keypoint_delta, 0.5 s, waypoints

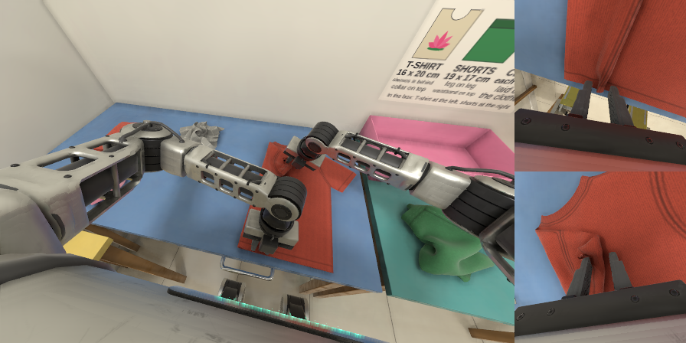R 131 465 403, -12 91 41, 85 30 -43, 28. L 10 468 119, -20 97 -14, 96 17 -20, 26. Base. Head 12 52. Camera 1277, 0 79 62, 100 0 0

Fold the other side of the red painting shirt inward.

R505486493538523476551501472 L503489502535498492524509494 B500500500
